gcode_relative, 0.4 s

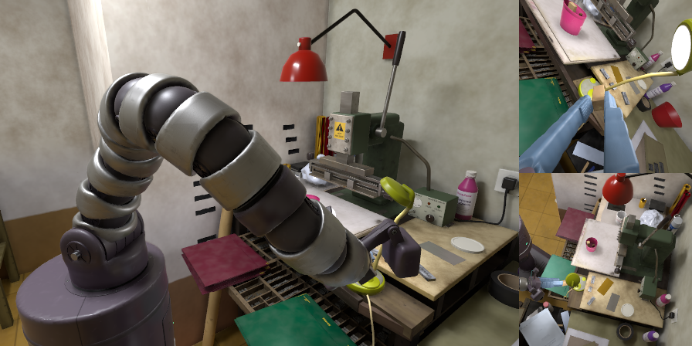R 604 -113 192, 62 62 -49, 72 -19 67, 28. Camera 219 -642 594, 23 93 -30, 97 -24 -1

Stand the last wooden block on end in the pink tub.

G91 G1 X-20.5 Y94.7 Z46.2 A-28.6 B-6.3 C30.9 S22.0
